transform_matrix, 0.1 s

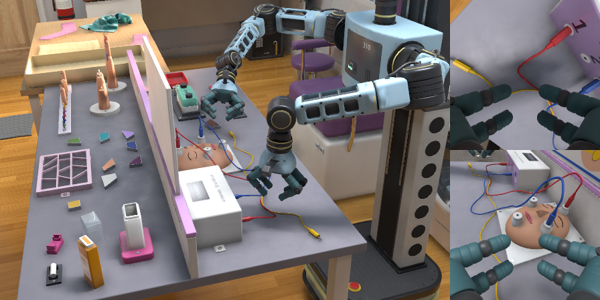R 556 -65 900, 37 76 -53, 92 -36 14, 29, tips 19 -23 109, 19 23 109, -19 23 109, -19 -22 109. L 540 350 866, 6 0 -100, 74 -67 4, 29, tips 19 22 109, 19 -22 109, -19 -23 109, -19 23 109. Base. Camera 936 1321 1561, -24 -85 -47, -96 29 -4
right matrix: 0.087 0.924 0.372 0.556 0.545 -0.356 0.759 -0.065 0.834 0.137 -0.534 0.900; gripper: 0.029; thumb: 0.019 -0.023 0.109; index: 0.019 0.023 0.109; middle: -0.019 0.023 0.109; ring: -0.019 -0.022 0.109
left matrix: 0.665 0.745 0.059 0.540 0.746 -0.666 0.000 0.350 0.040 0.044 -0.998 0.866; gripper: 0.029; thumb: 0.019 0.022 0.109; index: 0.019 -0.022 0.109; middle: -0.019 -0.023 0.109; ring: -0.019 0.023 0.109
base: 0.000 0.000 0.000

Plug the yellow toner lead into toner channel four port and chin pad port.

right matrix: 0.006 0.979 0.204 0.528 0.852 -0.112 0.512 -0.085 0.524 0.171 -0.834 0.877; middle: -0.019 0.023 0.108
left matrix: 0.295 0.952 0.082 0.514 0.955 -0.296 0.007 0.383 0.031 0.076 -0.997 0.856; gripper: 0.028; thumb: 0.019 0.023 0.109; index: 0.019 -0.023 0.109; middle: -0.019 -0.022 0.109
base: 0.000 0.000 -0.001
